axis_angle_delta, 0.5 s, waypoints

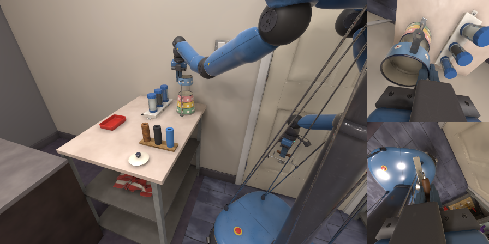R 146 -207 656, 0 0 -100, 26 -96 0, 14. L 747 154 1010, 18 -5 -98, 62 78 7, 7. Base. Camera -221 682 1333, 75 -43 -51, -50 -86 -1

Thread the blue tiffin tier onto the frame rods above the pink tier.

right position: 0.0 0.1 0.1; rotation: 0.58 0.68 0.45 0.3; gripper: 0.0
left position: 0.0 0.0 -1.2; rotation: -0.48 -0.88 -0.02 0.5; gripper: 0.0
base: 0.0 0.0 0.0
